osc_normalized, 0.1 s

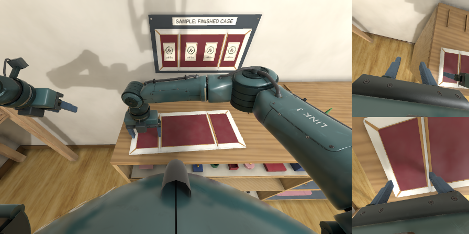R 415 121 35, 2 1 -100, 7 -100 -1, 95. L 422 375 174, 51 1 -86, 1 -100 -1, 50. Base. Head 0 48. Camera 108 0 482, 67 0 -74, 0 -100 0

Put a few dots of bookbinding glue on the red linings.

[-0.001, 0.000, 0.080, 0.000, 0.000, 0.000, -0.72, 0.000, 0.000, 0.000, 0.000, 0.000, 0.000, 0.10, 0.000, 0.000, 0.000, 0.000, 0.000]
